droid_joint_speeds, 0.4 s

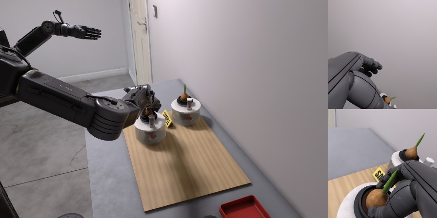R joints 53 50 -77 93 57 -34 46, 559 -159 131, -5 37 -93, 98 18 1, 32, tips 13 17 105, 20 59 105, 5 63 106, -8 36 47, -18 35 42. L joints 11 49 2 119 79 -43 83, 528 218 418, 27 -96 -3, -93 -27 27, 81, tips 13 10 103, 18 -89 104, 3 -89 105, -11 -90 102, -24 -88 86. Torso joints 896. Base. Camera 22 -961 746, 52 67 -53, 77 -63 -4

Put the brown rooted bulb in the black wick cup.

[0.00, 0.01, 0.00, 0.01, 0.00, -0.01, 0.00, 0.53, 0.000, -0.007, 0.001, 0.000, 0.009, 0.000, -0.001, 0.005, 0.000, 0.000, 0.000, 0.000, 0.000, 0.000, 0.000, 0.00, 0.00, 0.00, 0.00, 0.00, 0.00, 0.00, 0.00, 0.000, 0.000, 0.000, 0.000, 0.000, 0.000, 0.000, 0.000, 0.000, 0.000, 0.000, 0.000, 0.000, 0.000, 0.000, 0.000, 0.000, 0.000, 0.000]
